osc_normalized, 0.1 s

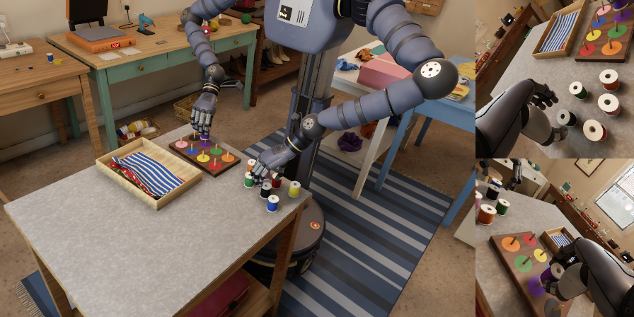R 381 -126 861, 25 14 -96, 81 51 28, 27, tips 15 24 124, 21 66 125, 4 66 125, -12 60 122, -28 63 109. L 412 201 855, 0 0 -100, -80 60 0, 48, tips 15 -16 124, 21 -78 125, 4 -79 125, -13 -78 122, -27 -80 109. Base. Camera 1101 669 1525, -61 -53 -59, -69 72 7

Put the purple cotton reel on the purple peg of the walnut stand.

[0.002, 0.000, -0.010, 0.000, 0.000, 0.000, 0.74, 0.000, 0.000, 0.000, 0.000, 0.000, 0.000, 0.000, 0.000, 0.000, 0.000, 0.000, 0.000, 0.000, 0.000, 0.000, 0.000, -0.006, -0.017, 0.000, 0.000, 0.000, 0.01, 0.000, 0.000, 0.000, 0.000, 0.000, 0.000, 0.000, 0.000, 0.000, 0.000, 0.000, 0.000, 0.000, 0.000, 0.000, 0.000, 0.000, 0.000]
